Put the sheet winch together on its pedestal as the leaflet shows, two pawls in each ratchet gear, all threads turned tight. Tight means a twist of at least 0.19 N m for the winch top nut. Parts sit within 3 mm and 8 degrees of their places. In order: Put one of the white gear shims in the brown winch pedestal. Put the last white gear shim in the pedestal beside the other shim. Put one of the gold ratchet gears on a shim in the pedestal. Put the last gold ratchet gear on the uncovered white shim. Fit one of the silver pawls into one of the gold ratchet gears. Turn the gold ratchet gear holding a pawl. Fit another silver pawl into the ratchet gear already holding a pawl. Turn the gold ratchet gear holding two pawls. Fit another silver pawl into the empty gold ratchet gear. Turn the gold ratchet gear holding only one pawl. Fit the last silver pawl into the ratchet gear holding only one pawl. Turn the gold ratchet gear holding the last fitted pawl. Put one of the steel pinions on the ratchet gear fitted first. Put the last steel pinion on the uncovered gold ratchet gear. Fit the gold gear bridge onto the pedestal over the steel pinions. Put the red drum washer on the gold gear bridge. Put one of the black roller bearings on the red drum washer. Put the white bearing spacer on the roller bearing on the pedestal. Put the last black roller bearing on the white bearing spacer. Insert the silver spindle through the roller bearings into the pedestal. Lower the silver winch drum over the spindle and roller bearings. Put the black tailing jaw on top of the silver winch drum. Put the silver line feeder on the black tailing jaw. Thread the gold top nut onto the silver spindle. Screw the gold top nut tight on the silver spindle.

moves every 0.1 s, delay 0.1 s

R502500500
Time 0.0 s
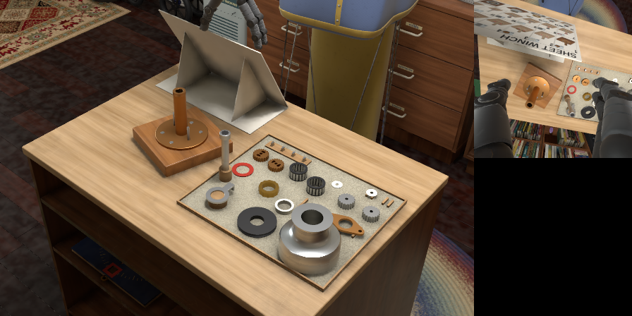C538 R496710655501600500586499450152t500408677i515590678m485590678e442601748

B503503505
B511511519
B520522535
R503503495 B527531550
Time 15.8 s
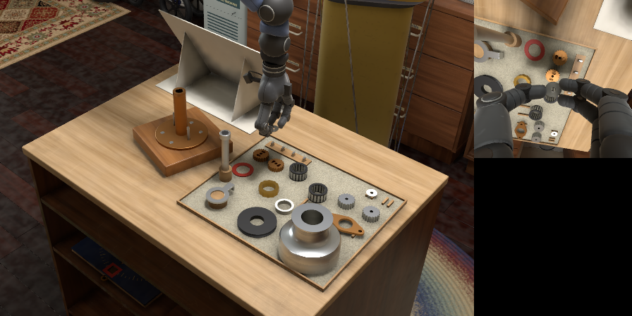C538 R519757611503600498551500586019t500478659i515519660m485519660e443616669

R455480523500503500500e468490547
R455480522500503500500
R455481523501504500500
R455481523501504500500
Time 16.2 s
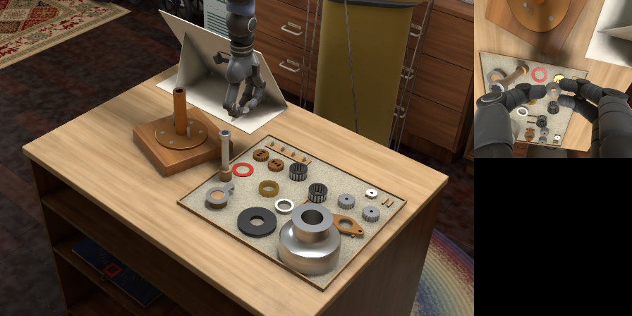C538 R499748621504600497555500583019t500478659i515519660m485519660e429613691

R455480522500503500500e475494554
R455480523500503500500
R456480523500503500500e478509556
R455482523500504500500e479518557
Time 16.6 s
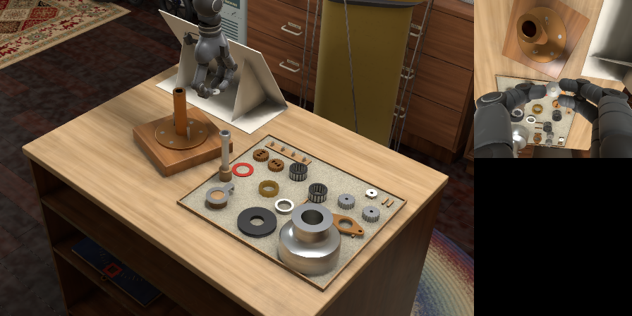C538 R479739631505600496559500581019t500478659i515519660m485519660e418613716

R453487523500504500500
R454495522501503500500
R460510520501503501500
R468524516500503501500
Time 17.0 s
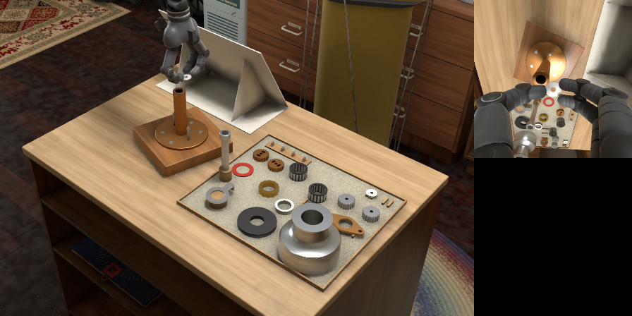C538 R460738640506600496563499578019t500478659i515519660m485519660e412621737

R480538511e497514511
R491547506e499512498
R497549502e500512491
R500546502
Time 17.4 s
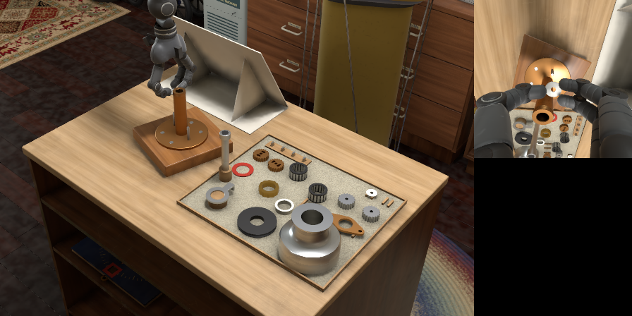C538 R453756643506600496564499577019t500478659i515519660m485519660e411627737

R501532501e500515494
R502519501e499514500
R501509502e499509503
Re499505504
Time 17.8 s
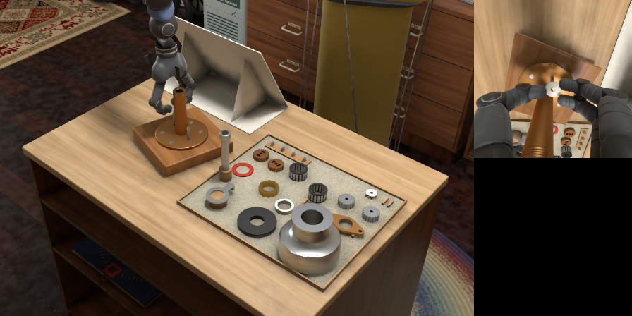C538 R453766643505600496564500577019t500478659i515519660m485519660e411632735

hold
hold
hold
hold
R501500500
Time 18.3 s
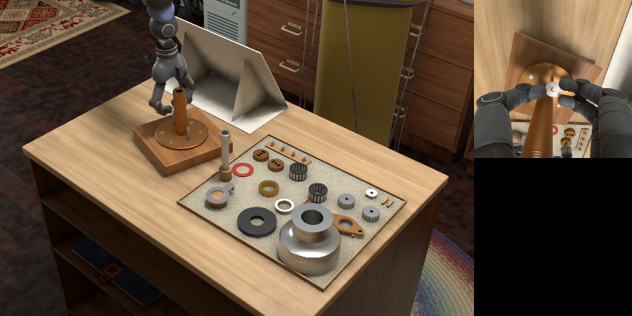C538 R453766643505600495564500577019t500478659i515519660m485519660e411632735

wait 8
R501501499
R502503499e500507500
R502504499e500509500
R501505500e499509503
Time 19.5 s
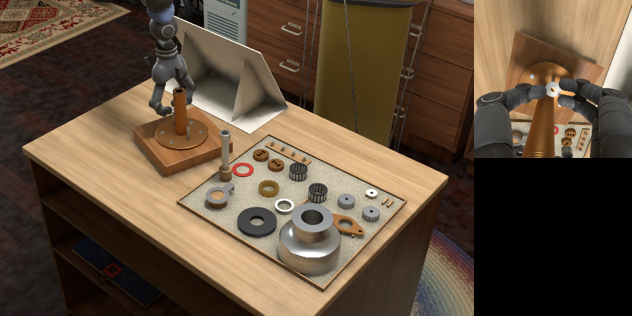C538 R453767642505600496564500577019t500478659i515519660m485519660e411634735

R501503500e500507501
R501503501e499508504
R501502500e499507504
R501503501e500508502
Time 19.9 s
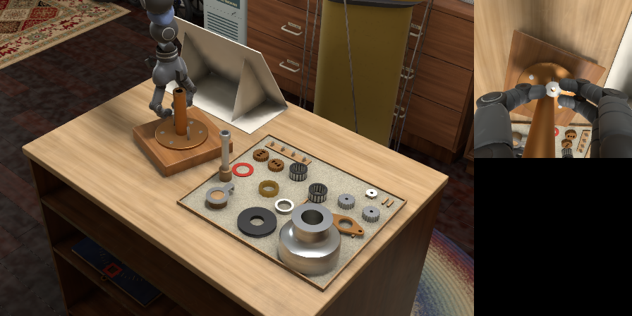C538 R453769642505600496564500577019t500478659i515519660m485519660e411637735

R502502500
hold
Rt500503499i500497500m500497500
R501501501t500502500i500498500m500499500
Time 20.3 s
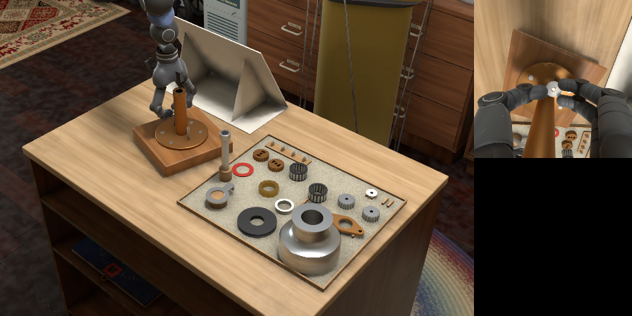C538 R453769642505600496564500577014t500480658i515517659m485517659e411638735

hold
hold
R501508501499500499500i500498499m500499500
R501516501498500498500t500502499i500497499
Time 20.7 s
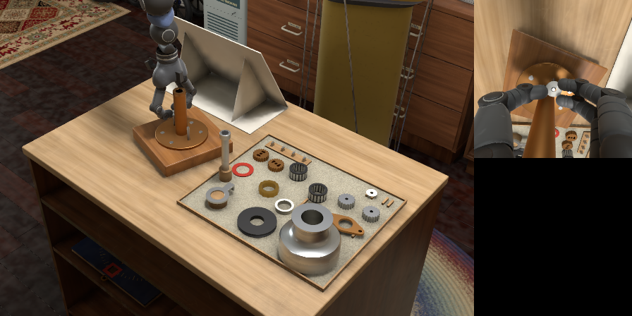C538 R453770642506600495564500577014t500480658i515517660m485516659e411638735

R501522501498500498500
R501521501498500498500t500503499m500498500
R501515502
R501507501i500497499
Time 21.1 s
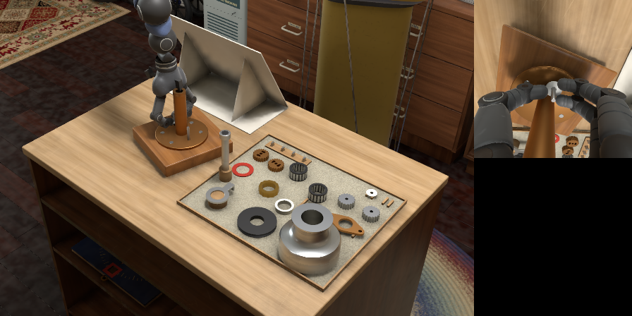C538 R453779642509599493564500577013t500480659i515516660m485515660e411642735

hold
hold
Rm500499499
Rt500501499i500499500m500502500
